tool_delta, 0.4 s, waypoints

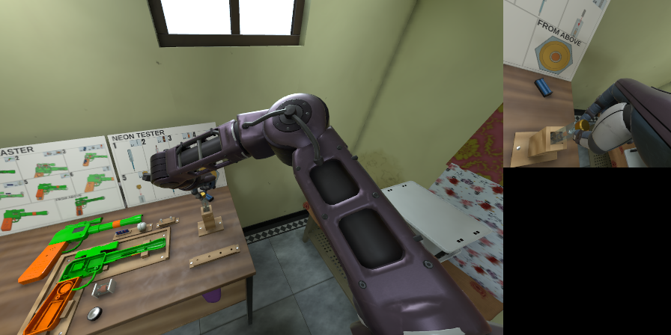R -154 387 369, 1 100 0, 29 -1 96, 4, tips 12 27 104, 13 51 105, 6 38 53, -9 35 47, -18 35 43. Base. Camera 561, 0 61 80, 100 0 0

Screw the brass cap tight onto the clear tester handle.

R500500500500500500504t500498500i500503500m500499501r500499500l500499501 B500500500
